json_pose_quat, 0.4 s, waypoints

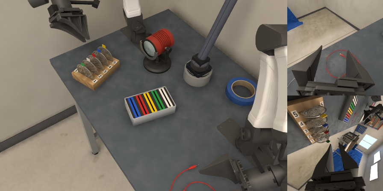R 303 -261 971, 13 80 -59, -43 58 69, 22. L 293 337 944, 84 -36 -41, -51 -79 -35, 75. Camera 539 419 1563, -35 -49 -80, -82 57 1
{"right": {"position": [0.303, -0.261, 0.971], "rotation": [0.159, -0.171, 0.874, 0.427], "gripper": 0.022}, "left": {"position": [0.293, 0.337, 0.944], "rotation": [0.002, 0.774, -0.327, 0.542], "gripper": 0.075}}

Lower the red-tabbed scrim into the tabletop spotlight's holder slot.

{"right": {"position": [0.297, -0.249, 0.967], "rotation": [0.149, -0.456, 0.817, 0.321]}}
